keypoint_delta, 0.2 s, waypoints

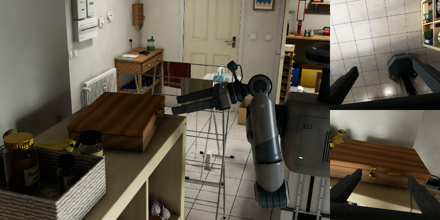R 48 414 1249, -94 29 15, 16 0 99, 108. L 674 450 899, 0 100 0, -95 0 31, 128. Camera 1973, 0 33 95, 100 -1 0

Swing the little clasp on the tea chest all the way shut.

R523471493501511506508510505 L500500500500500500500500500
